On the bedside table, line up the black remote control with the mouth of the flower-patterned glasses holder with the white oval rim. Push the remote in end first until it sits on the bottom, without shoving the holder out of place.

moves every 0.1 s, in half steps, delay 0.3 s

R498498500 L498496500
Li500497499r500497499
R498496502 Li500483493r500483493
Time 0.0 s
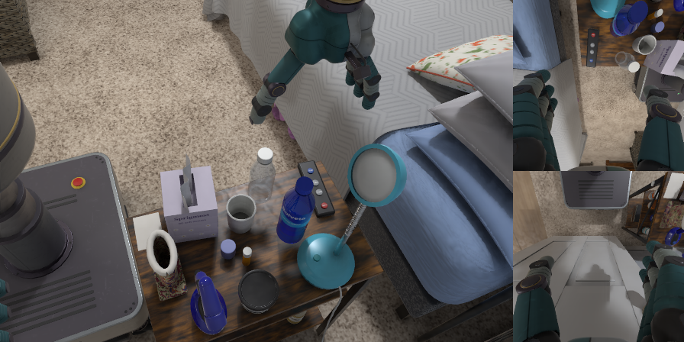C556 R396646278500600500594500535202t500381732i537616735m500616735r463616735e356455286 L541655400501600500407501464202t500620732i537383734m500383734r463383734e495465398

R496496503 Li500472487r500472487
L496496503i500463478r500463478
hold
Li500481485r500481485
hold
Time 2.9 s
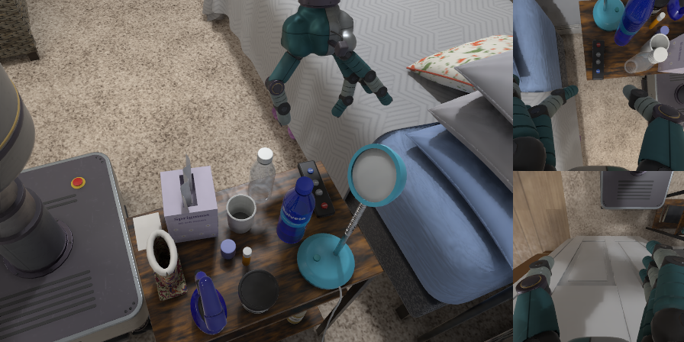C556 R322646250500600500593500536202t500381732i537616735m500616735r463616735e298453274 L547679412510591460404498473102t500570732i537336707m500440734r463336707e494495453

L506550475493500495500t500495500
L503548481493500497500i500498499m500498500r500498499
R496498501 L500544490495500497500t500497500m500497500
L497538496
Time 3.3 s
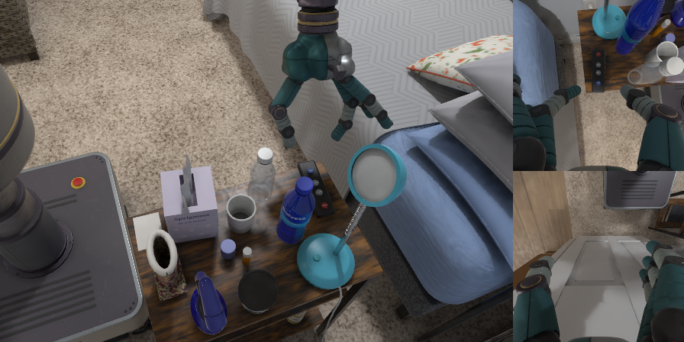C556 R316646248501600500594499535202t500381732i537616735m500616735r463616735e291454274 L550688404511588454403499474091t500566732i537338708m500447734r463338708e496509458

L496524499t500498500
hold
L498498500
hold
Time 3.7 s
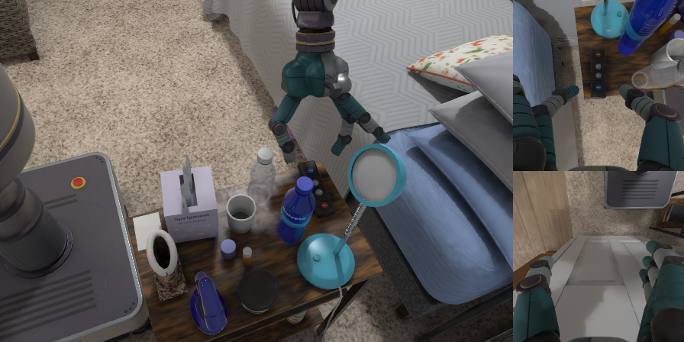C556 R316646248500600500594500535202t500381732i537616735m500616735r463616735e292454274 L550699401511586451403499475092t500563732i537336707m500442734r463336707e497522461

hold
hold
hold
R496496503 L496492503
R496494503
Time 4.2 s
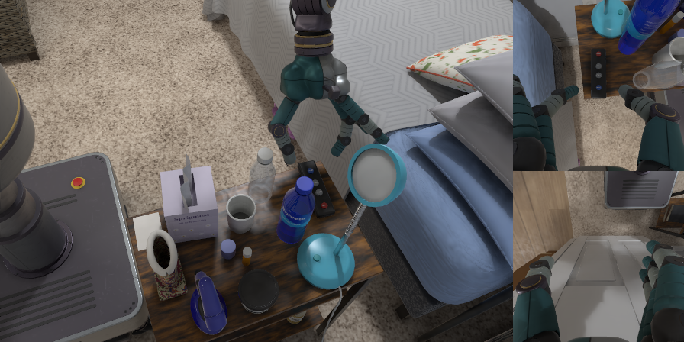C556 R316646248500600500594500535202t500381732i537616735m500616735r463616735e292454274 L550700401512587452403500475092t500562732i537336707m500442734r463336707e497523461

hold
hold
L498500500m500501500
L498514502t500494500m500506500
L499528504t500488500m500511500
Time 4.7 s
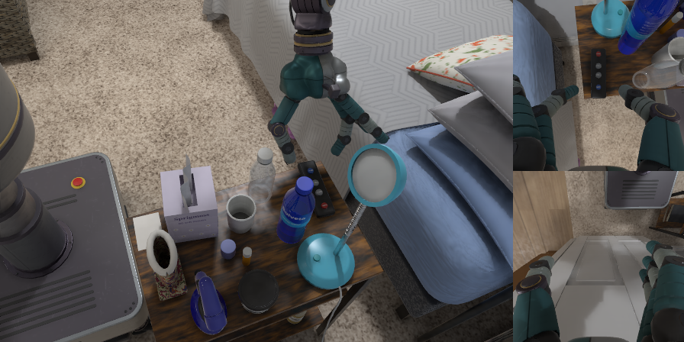C556 R316645248500600500594500535202t500381732i537616735m500616735r463616735e292453274 L550699401513587452403500475092t500562732i537336707m500442734r463336707e497522462

L497538505t500488500m500512500
L497538505t500497500m500504500
L497536505t500490498i500503503m500515497r500503503
L498532502t500496500i500499499m500503500r500500499
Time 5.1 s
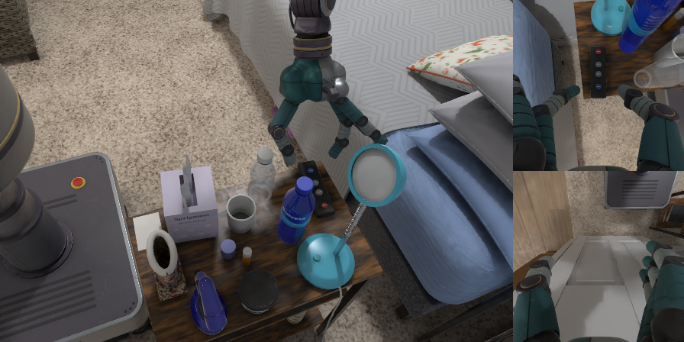C556 R316645248500600500594500535202t500381732i537616735m500616735r463616735e292453274 L550703402512587451403499475082t500557732i537336707m500447734r463336707e497526462

L498524500t500491498i500502501m500512498r500502501
L498518502t500500501i500498498m500496502r500496496
L498508502r500494494
Lr500493494
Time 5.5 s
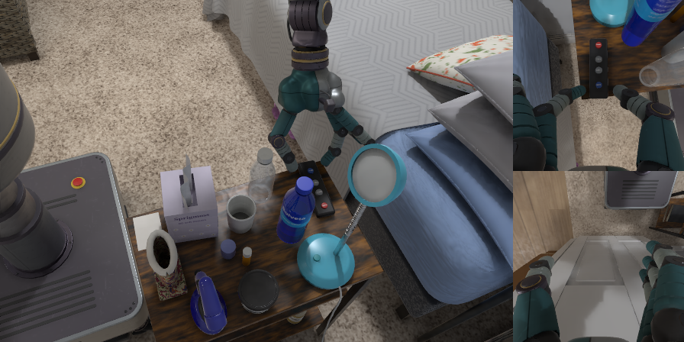C556 R316645248500600500594500535202t500381732i537616735m500616735r463616735e292453274 L550711402512586451403499475062t500549731i537338708m500458733r463338708e498535462

Lt500501500m500497500r500494494
Lr500494494
L498496502t500497500m500503500r500496496
Lt500495500m500505500
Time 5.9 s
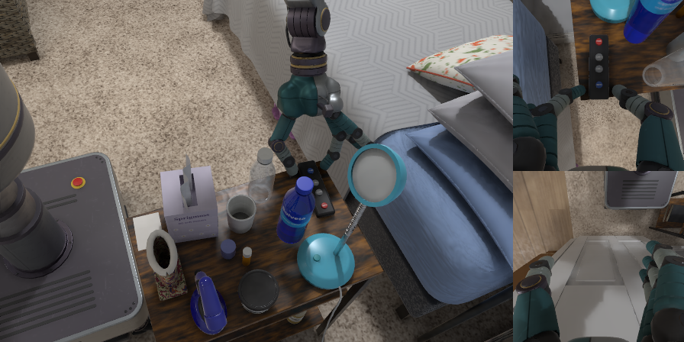C556 R316645248500600500594500535202t500381732i537616735m500616735r463616735e292453274 L550715402512586451403500475062t500547732i537336707m500457735r463341712e498538462

hold
Lt500495500m500505500
Lt500495500m500505500
L498496500t500495500m500505500
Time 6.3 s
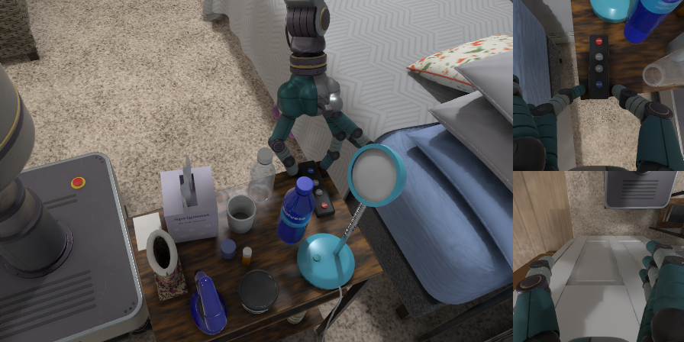C556 R316645248500600500594500535202t500381732i537616735m500616735r463616735e292453274 L550715402512587452403500475059t500545732i537336707m500458735r463341711e498537462

Lt500495500m500505500
Lt500495500m500505500
Lt500496499i500501501m500506498r500496496
Lt500487496i500507506m500520493r500500499
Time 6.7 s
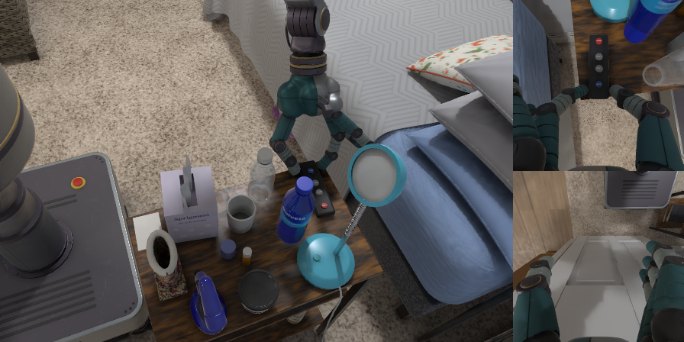C556 R316645248500600500594500535202t500381732i537616735m500616735r463616735e292453274 L550715402512587452403500475047t500540732i537336707m500464735r463341711e498537462

Lt500479492i500510508m500533487r500505504
Lt500476491i500510508m500536485r500508506
Lt500476492i500510508m500536486r500507505
Li500510507r500505504
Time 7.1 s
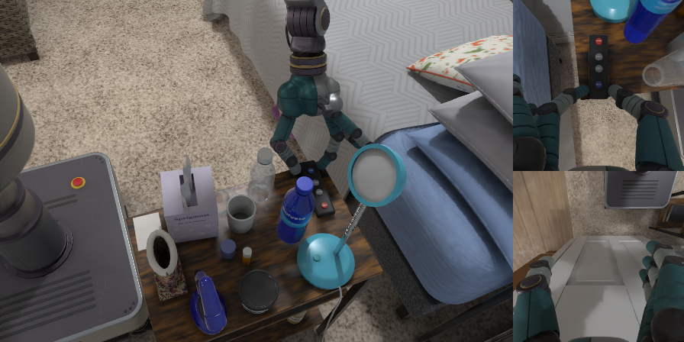C556 R316645248500600500594500535202t500381732i537616735m500616735r463616735e292453274 L550715402512587452403500475042t500537732i537340710m500467734r463344714e498537462

Li500511507r500501501
Li500511507r500500499
Li500511507
L498492500i500511506
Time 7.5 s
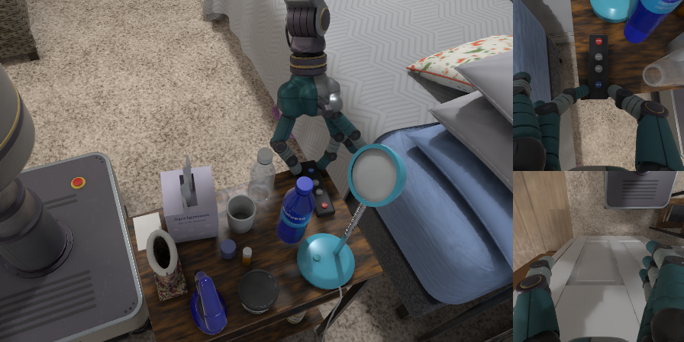C556 R316645248500600500594500535202t500381732i537616735m500616735r463616735e292453274 L550715402512587452403500475041t500536731i537353720m500467734r463357724e498537462

L498474500502500498500i500510505r500496497
L498452500504502497500i500508504
L496430501506506497500i500508503
L495418497510510498500
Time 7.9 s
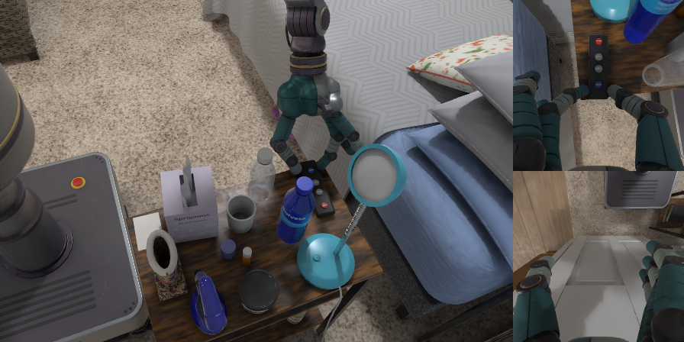C556 R316645248500600500594500535202t500381732i537616735m500616735r463616735e292453274 L550714402512587452403500475041t500536731i537367728m500467734r463365729e498537462

L495410495512512498500
L497408492514514496500
L495404497515516495500
R496498503 L495400495516516497500
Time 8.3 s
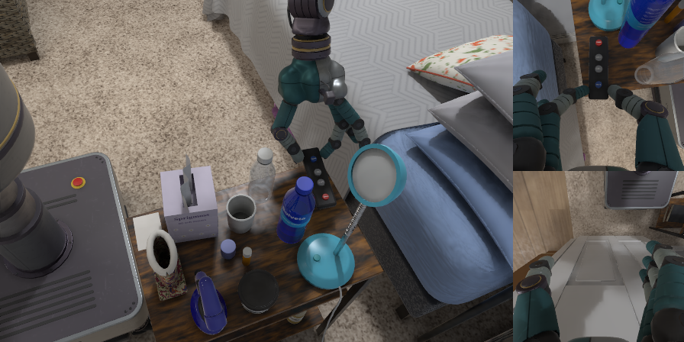C556 R316645248500600500594500535202t500381732i537616735m500616735r463616735e292453274 L550700402513589457402504479041t500536731i537376732m500467734r463365729e498522460

L493396495518518497500
L493394495520520497500
L493390493522520496500
L493388493524520496500
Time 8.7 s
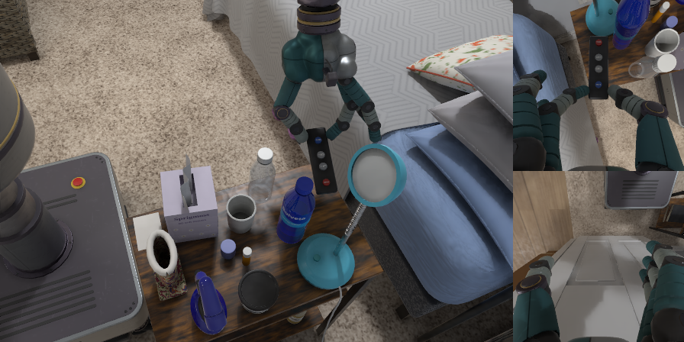C556 R316645248500600500594500535202t500381732i537616735m500616735r463616735e292453274 L549679402514593467401511490041t500536731i537376732m500467734r463365729e498498449

L493388493524520496500
L491394493524520496500e457404394
L489414492522516496500e460426413
L487434492518514497500
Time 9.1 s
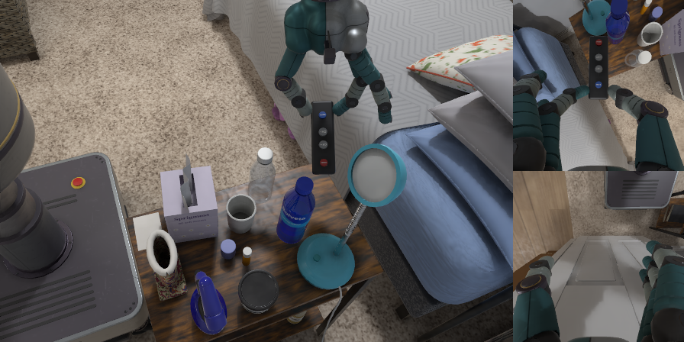C556 R316645248500600500594500535202t500381732i537616735m500616735r463616735e292453274 L548659401515597479401516505041t500536731i537376732m500467734r463365729e493472429

L488444490516512499500
L486448488514512500500e469460436
L486454488514510498500e471466446
L484462488514508498500e476474451
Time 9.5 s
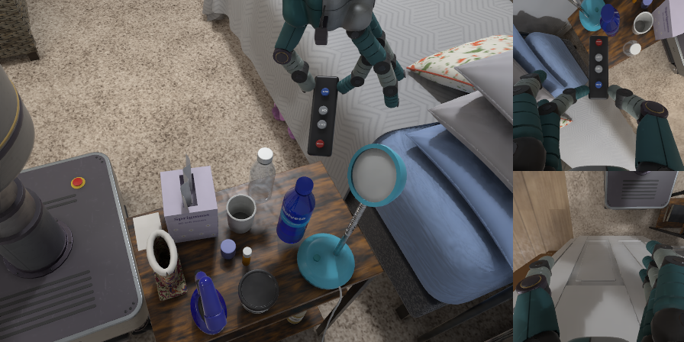C556 R316645248500600500594500535202t500381732i537616735m500616735r463616735e292453274 L545639399519598493404520521041t500536731i537376732m500467734r463365729e483454412

L484468488512508498500e478478453
L484468488512508498500e477480455
L484468486512508498500
L484470486512508498500
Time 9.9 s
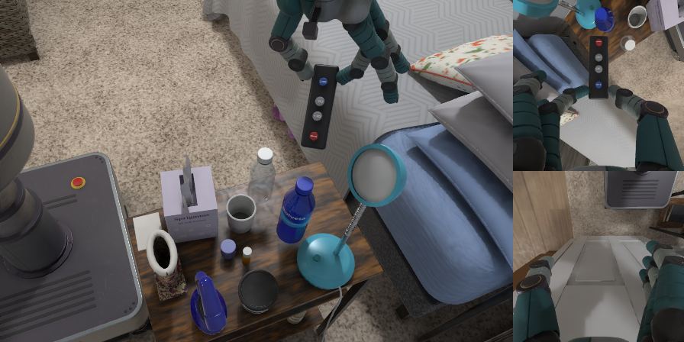C556 R316645248500600500594500535202t500381732i537616735m500616735r463616735e292453274 L543631396521598500406520530041t500536731i537376732m500467734r463365729e476446401

L483474484510508498500
L481478483510506498500e480488465
L479480483512506496500e480488465
L479480483512508496500
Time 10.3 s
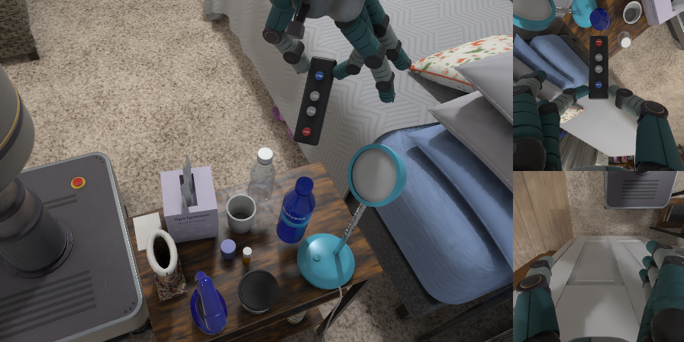C556 R316645248500600500594500535202t500381732i537616735m500616735r463616735e292453274 L540625393523597505409519536041t500536731i537376732m500467734r463365729e470441393

L479478483510508496500
L476480479510508498500e480490477
L467480473514508498500e480490477
L460480464517510495500e481490481
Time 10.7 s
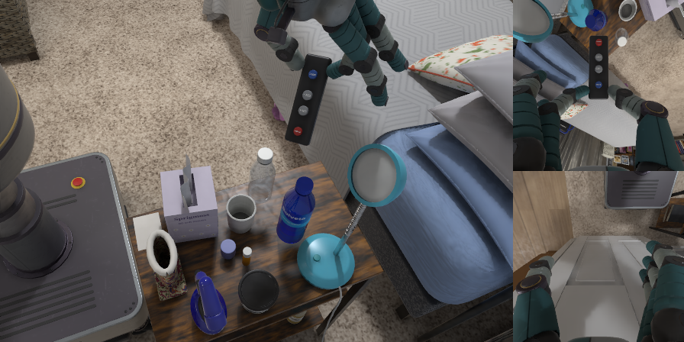C556 R316645248500600500594500535202t500381732i537616735m500616735r463616735e292453275 L535621389526596511412519543041t500536731i537376732m500467734r463365729e465437387

L455480459517514493500e483492482
L445486448519516493500e484496466
L429490435521518493500
L419494426525520492500
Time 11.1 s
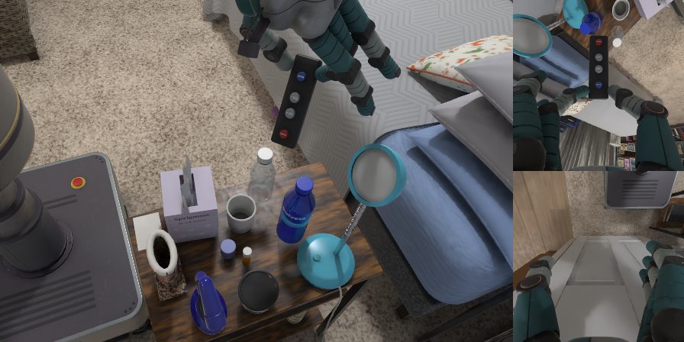C556 R316645248500600500594500535202t500381732i537616735m500616735r463616735e292453275 L528617382530594519416516551041t500536731i537376732m500467734r463365729e460434383

L417498424525520492500
L415502425523518494500
L415502427523518494500
L415502427524520496500
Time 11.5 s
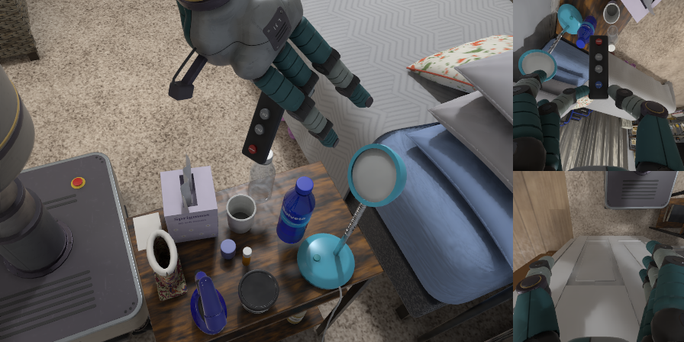C556 R316645248500600500594500535202t500381732i537616735m500616735r463616735e292453275 L514615368539587529425512565041t500536731i537376732m500467734r463365729e455434374

L413504427524520496500
L414506429526518496500
L414508429525518494500
L415512427526520496500
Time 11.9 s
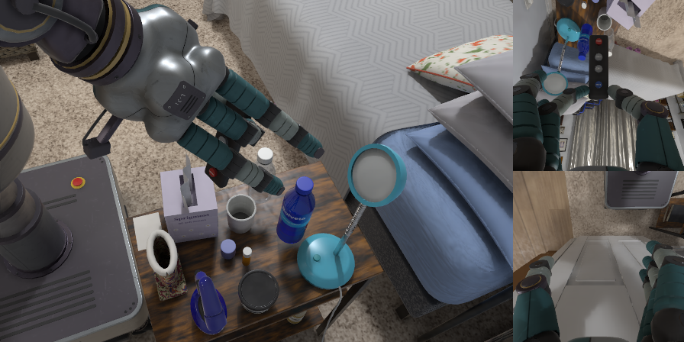C556 R316645248500600500594500535202t500381732i537616735m500616735r463616735e292453275 L497615351549579537436504576041t500536731i537376732m500467734r463365729e448438349

L416518431526522496500
L421530438525520494500
L430542444525520494500
L444560456526520496500e449604399
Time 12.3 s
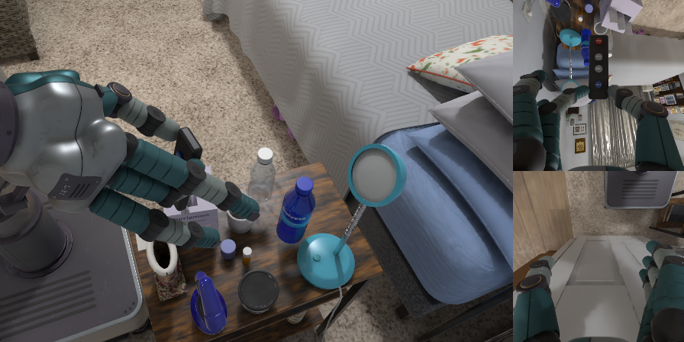C556 R316645248500600500594500535202t500381732i537616735m500616735r463616735e292453275 L479617335560568543448492585041t500536731i537376732m500467734r463365729e433447323

L463580473524520496500e497624405
L480592489520516497500e519632416
L489592498514512498500e505620432
L492578501508510501500
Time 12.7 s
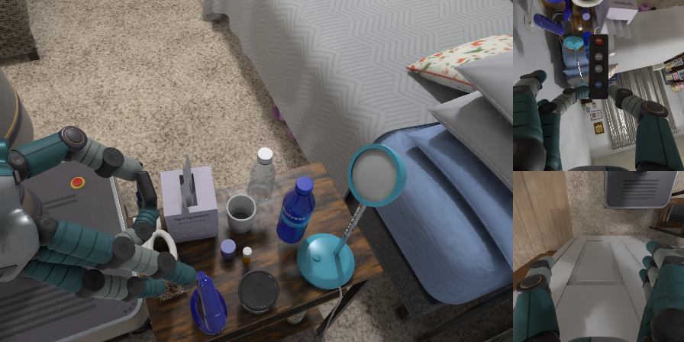C556 R316646248500600500594500535202t500381732i537616735m500616735r463616735e292453275 L466627322571555545460478589041t500536731i537376732m500467734r463365729e417465299

L495558505
L497536505501502504500
L501516504
hold
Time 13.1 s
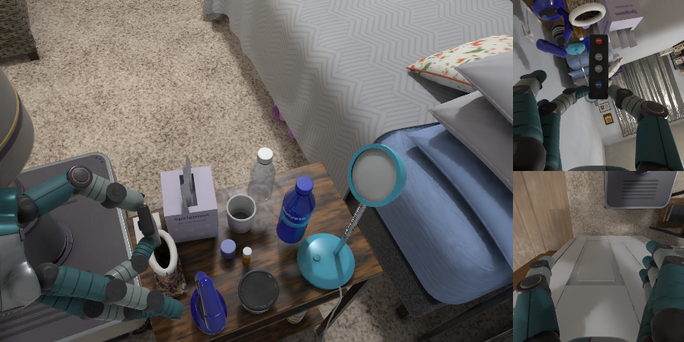C556 R316646248500600500594500535202t500381732i537616735m500616735r463616735e292453275 L464645321576547545467469589041t500536731i537376732m500467734r463365729e416492283

L501498504
hold
hold
hold
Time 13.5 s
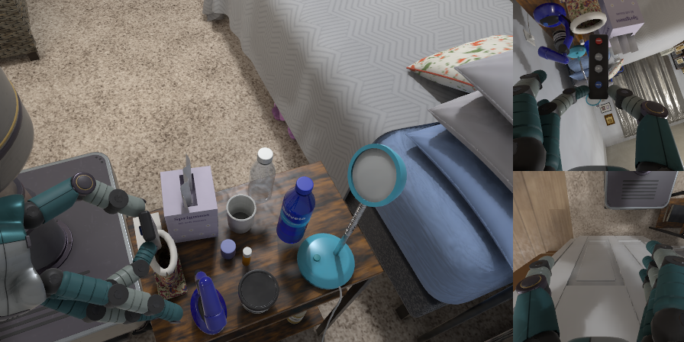C556 R316645248500600500594500535202t500381732i537616735m500616735r463616735e292453275 L464649321576547545467469589041t500536731i537376732m500467734r463365729e416497281

L503498504
L503500504
hold
hold
L500496502
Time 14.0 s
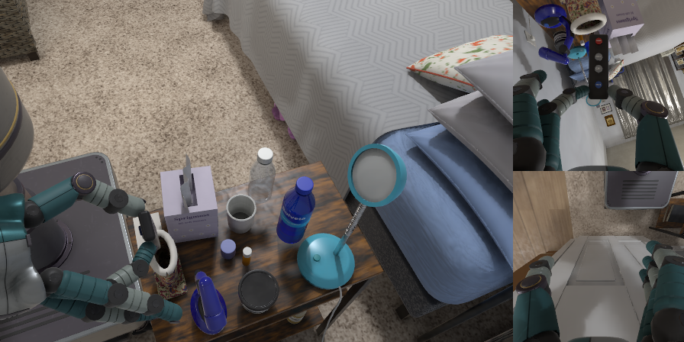C556 R316646248500600500594500535202t500381732i537616735m500616735r463616735e292453275 L464649321576548544467469589041t500536731i537376732m500467734r463366729e416496281

L500498502
L505508505
L507518507
L507524507
L507522503
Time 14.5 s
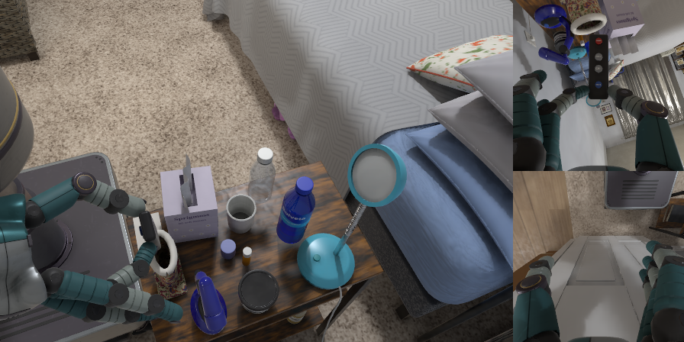C556 R316646248500600500594500535202t500381732i537616735m500616735r463616735e292453275 L464649321576548544467469589041t500536731i537376732m500467734r463366729e416497281

L504520499
L504518497498502500500
L503516495496502501500
L503512493492502499500
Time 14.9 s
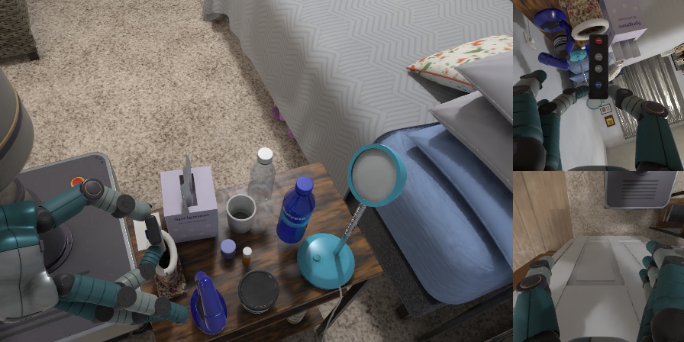C556 R316646248500600500594500535202t500381732i537616735m500616735r463616735e292453275 L466655322576548545467469589041t500536731i537376732m500467734r463366729e416502279

L498508502488500498500
L495506517485500496500
L494506523483502495500
L492506526481502495500e477510496
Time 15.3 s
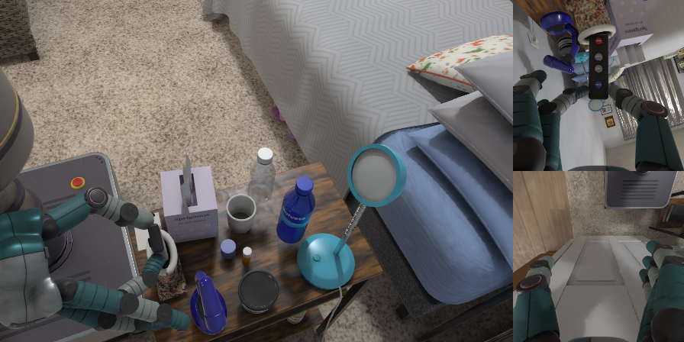C556 R316646248500600500594500535202t500381732i537616735m500616735r463616735e292453275 L466658320576548543468471590041t500536731i537376732m500467734r463366729e415505278

L492506526483500495500e479512495
L494510523483500497500
L494516523485500496500
L494522523485500496500
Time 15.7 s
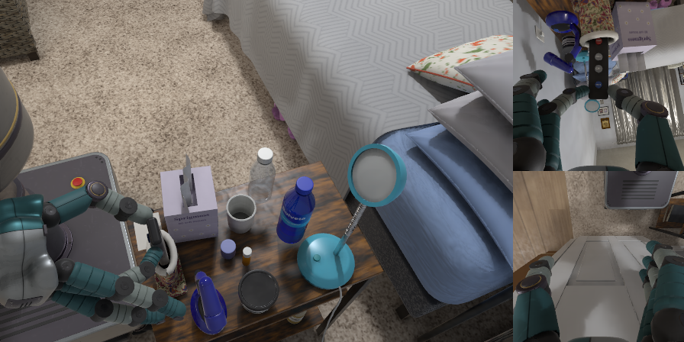C556 R316646248500600500594500535202t500381732i537616735m500616735r463616735e292453275 L465660324579550536467485593041t500536731i537376732m500467734r463366729e409507277

L495534517489500498500
L498544511
L501548504
L502548502
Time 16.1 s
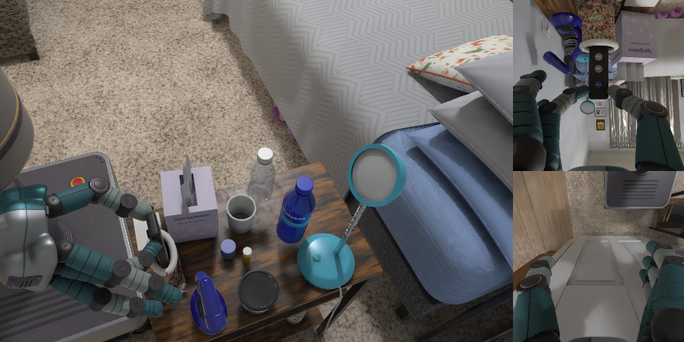C556 R316646248500600500594500535202t500381732i537616735m500616735r463616735e292453275 L463665329581551529467499594041t500536731i537376732m500467734r463366729e402512276

L500542502
L500532502498500502500
L500524502
L500520502
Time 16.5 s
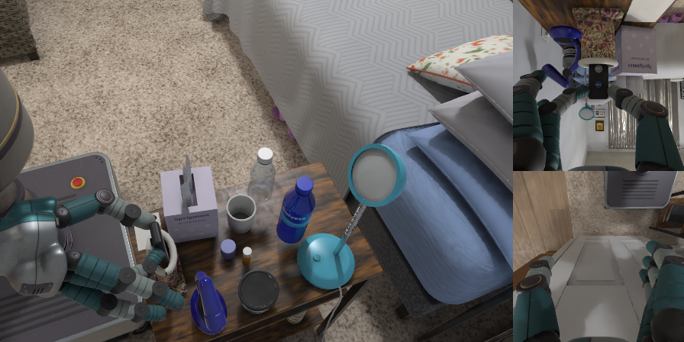C556 R316646248500600500594500535202t500381732i537616735m500616735r463616735e292453275 L463676329581550530466499594041t500536731i537376732m500467734r463366729e400524274

L501510504
hold
L500498502
hold
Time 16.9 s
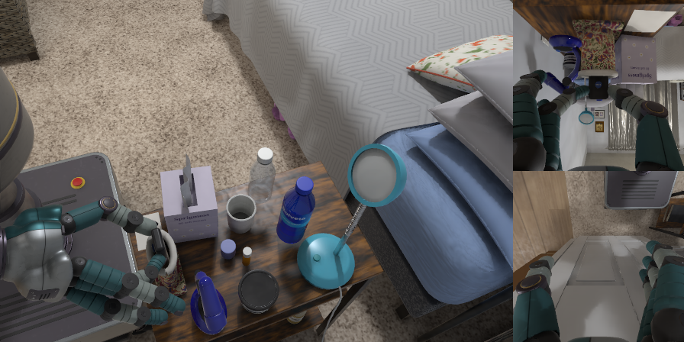C556 R316645248500600500594500535202t500381732i537616735m500616735r463616735e292453275 L463682329581550530466499594041t500536731i537376732m500467734r463366729e400531273

hold
L502500502
L502504502
L500504502
hold
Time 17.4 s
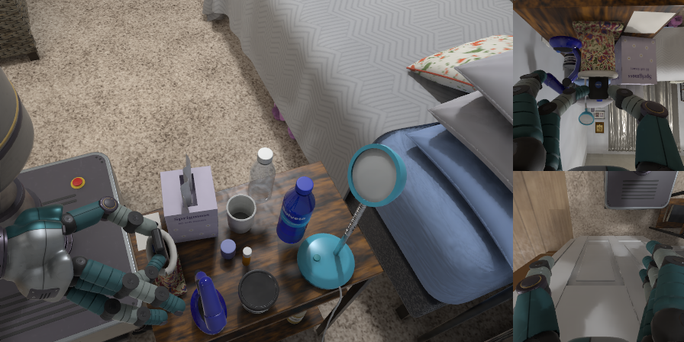C556 R316646248500600500594500535202t500381732i537616735m500616735r463616735e292453275 L463682330581551529466500594041t500536731i537376732m500467734r463366729e400531273

hold
L502498502
L500494502t500482494m500528490r500494496
Lt500494498m500510497r500498499
Lt500501500m500499500r500499500
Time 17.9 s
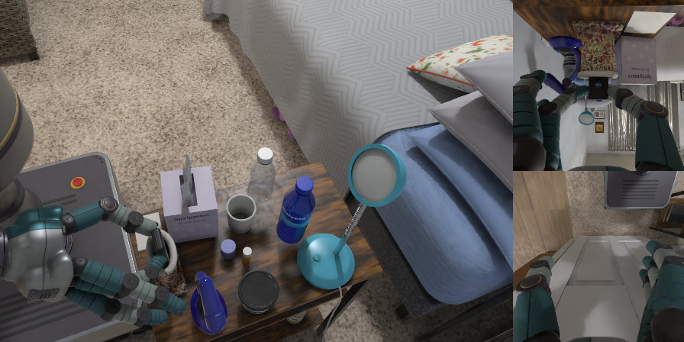C556 R316646248500600500594500535202t500381732i537616735m500616735r463616735e292453275 L463682330581551529466500594041t500536731i537376732m500467734r463366729e399531273

Lt500501500
Lt500502500m500499500
Lt500502500m500499500r500501501
Lt500506500i500487494m500494500r500490494
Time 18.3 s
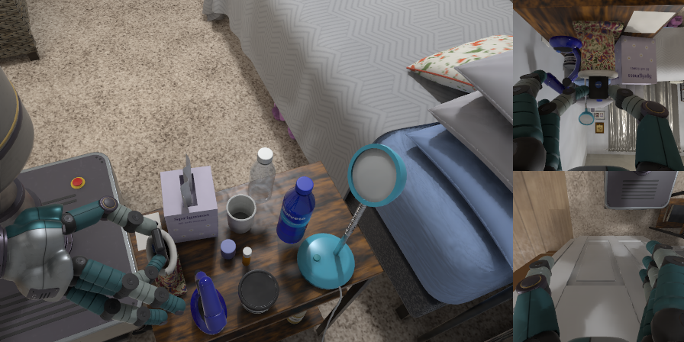C556 R316646248500600500594500535202t500381732i537616735m500616735r463616735e292453275 L463682330581551529466500594044t500537731i537376732m500465734r463366729e400530273

Lt500508500i500474486m500492500r500485490
Lt500506500i500477487m500494500r500479484
Lt500503500i500479486r500487490
L500496502t500503500i500484488m500497500r500489491
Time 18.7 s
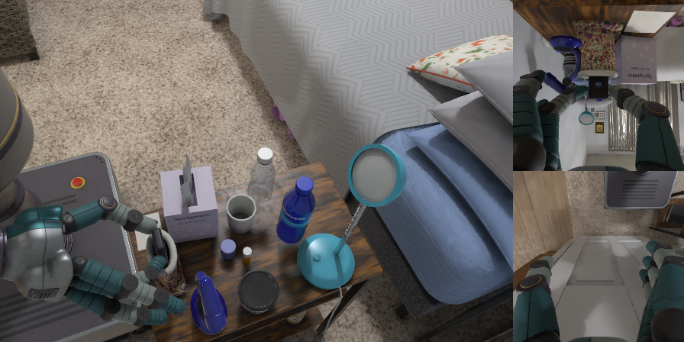C556 R316646248500600500594500535202t500381732i537616735m500616735r463616735e292453275 L463682330581551529466500594049t500540732i537373731m500463734r463364728e400530273

L490486500t500508500i500487490m500492500r500490492
L479476495t500508500m500492500r500492493
L468464491i500496497
L462454490r500498498e493458505
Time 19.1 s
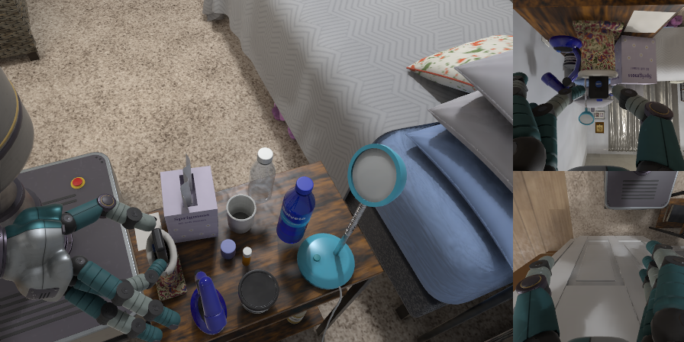C556 R316646248500600500594500535202t500381732i537616735m500616735r463616735e292453275 L463682330581551529466500594061t500546732i537347715m500457734r463345715e399530273

L464442490e495444507
L468434493e498440511
L474430492
L481432495
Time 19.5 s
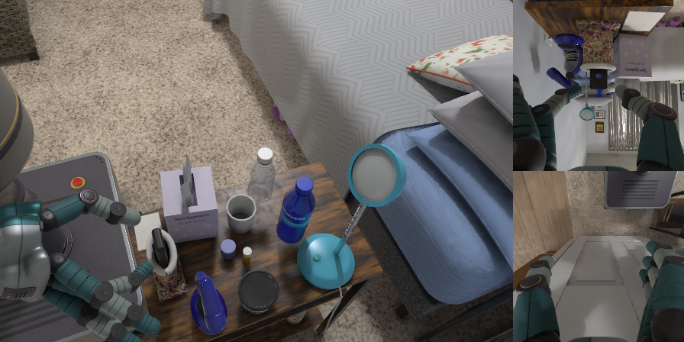C556 R316646248500600500594500535202t500381732i537616735m500616735r463616735e292453275 L457676328581552529467500594076t500553732i537336707m500449734r463337707e397522274

L488444498
L494464501
L498482500
hold
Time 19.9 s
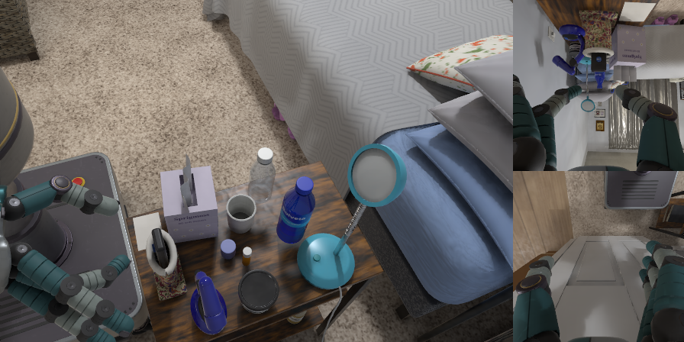C556 R316646248500600500594500535202t500381732i537616735m500616735r463616735e292453275 L450660325580552528467500594077t500554732i537336707m500449734r463336707e396507277

hold
hold
hold
hold
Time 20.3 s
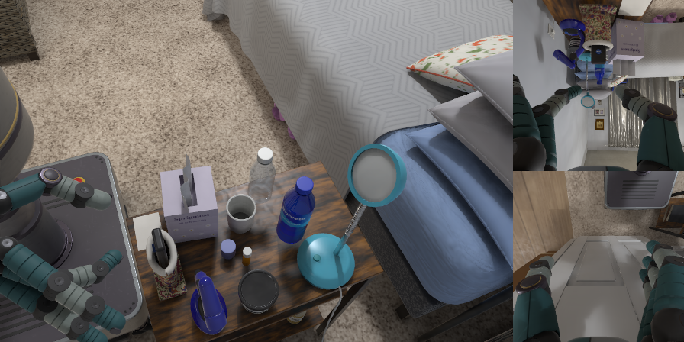C556 R316646248500600500594500535202t500381732i537616735m500616735r463616735e292453275 L449655325581552529466500594077t500554732i537336707m500449734r463336707e396502278

hold
hold
hold
hold
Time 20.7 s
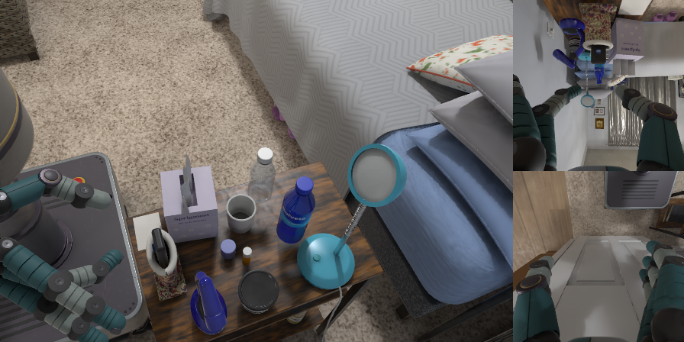C556 R316646248500600500594500535202t500381732i537616735m500616735r463616735e292453275 L449655325581551529466500594077t500554732i537336707m500449734r463336707e396503278

hold
hold
hold
hold
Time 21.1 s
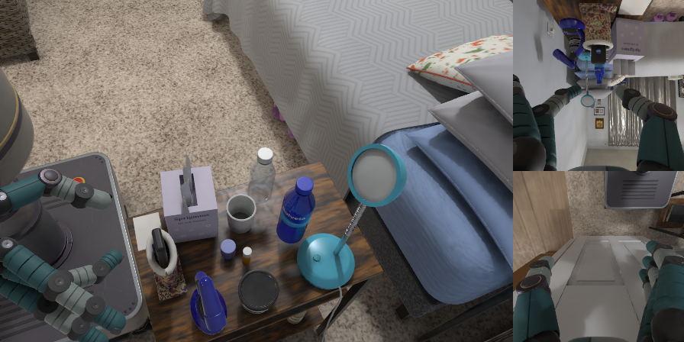C556 R316646248500600500594500535202t500381732i537616735m500616735r463616735e292453275 L449655325581551529466500594077t500554732i537336707m500449734r463336707e396503278

hold
hold
hold
hold
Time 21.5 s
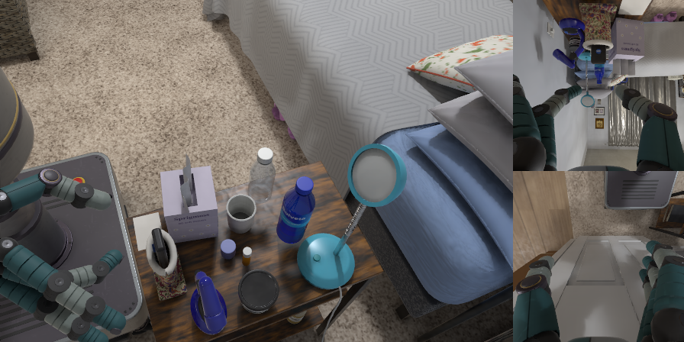C556 R316646248500600500594500535202t500381732i537616735m500616735r463616735e292453275 L449655325581551529466500594077t500554732i537336707m500449734r463336707e396503278

done
